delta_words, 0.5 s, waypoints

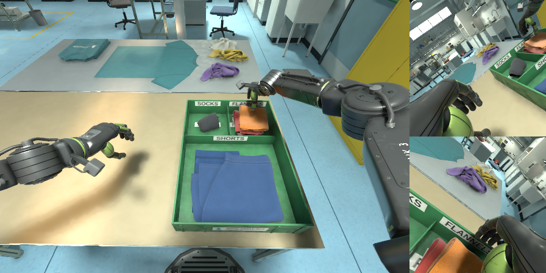R 214 506 627, 1 100 10, 2 -10 99, 63, tips 15 8 124, 21 86 125, 4 86 125, -13 86 122, -28 89 109. L -246 430 320, 17 94 30, -24 34 -91, 40, tips 15 -19 124, 21 -74 125, 4 -75 125, -13 -75 122, -28 -77 109. Base. Head 0 50. Camera 1439, 0 77 64, 100 0 0

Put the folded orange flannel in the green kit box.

R right 11 up 76 near 70 tipaway 4 open 1t500500500i500500500m500499500r500500500l500500500 L right 0 tipaway 0 open 1t500499500i500500500m500500500r500500500l500500500 B500500500
